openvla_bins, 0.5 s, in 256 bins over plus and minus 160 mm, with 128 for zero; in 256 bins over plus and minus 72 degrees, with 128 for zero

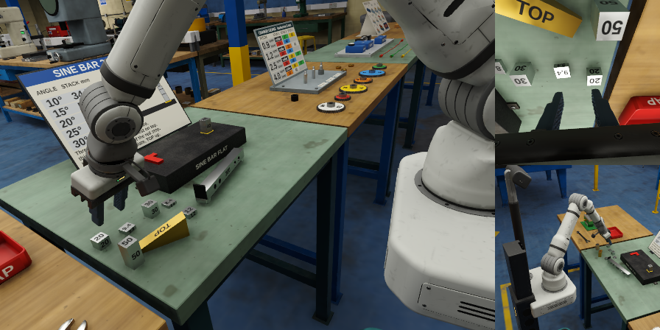R -259 85 582, -30 71 63, -48 46 -75, 39. Base. Camera 389, -10 -88 -47

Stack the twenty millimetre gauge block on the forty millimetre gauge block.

124 147 117 129 130 131 90 128 128 128
